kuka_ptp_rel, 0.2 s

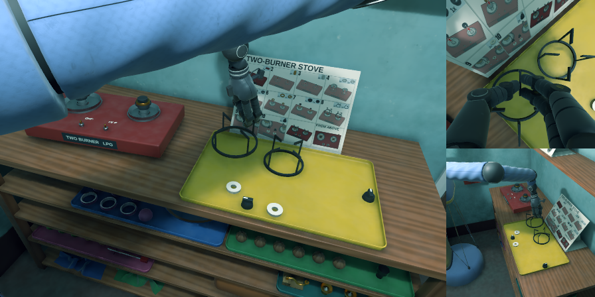R joints 102 42 -121 93 -68 -9 -87, 865 -377 133, 20 -18 -96, -67 -74 0, 0, tips 0 -12 175, 15 8 177, -15 9 178. Torso joints 750. Base. Camera 13 -562 677, 75 24 -61, 33 -94 5

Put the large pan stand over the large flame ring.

PTP_REL {A1 1.04, A2 -0.07, A3 -0.72, A4 0.31, A5 0.05, A6 0.66, A7 0.24}
SET_torso({t1 -1.2})
